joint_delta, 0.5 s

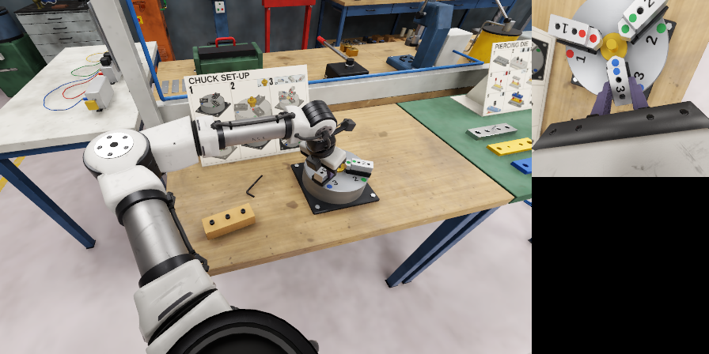R joints -28 99 89 114 -87 -66 -28, 676 -301 107, 20 -35 -91, -87 -49 -1, 30. Torso joints 634. Base. Head -14 46. Camera 248 -19 577, 67 -17 -72, -24 -97 0

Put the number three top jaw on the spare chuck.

R500499500500500500500514 B500500500
